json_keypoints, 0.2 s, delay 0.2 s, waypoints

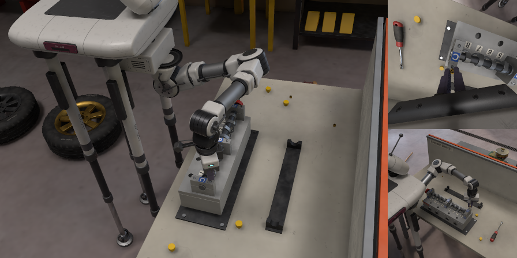R 523 -364 1032, 0 1 -100, -50 87 1, 9. Base. Camera 855 -1121 1997, -32 66 -68, 93 34 -11
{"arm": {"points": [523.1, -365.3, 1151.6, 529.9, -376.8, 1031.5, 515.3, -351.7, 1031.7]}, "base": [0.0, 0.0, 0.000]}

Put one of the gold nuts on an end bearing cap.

{"arm": {"points": [522.6, -365.6, 1146.9, 527.1, -373.6, 1026.8, 517.0, -356.0, 1027.0]}, "base": [0.5, -0.4, 0.000]}
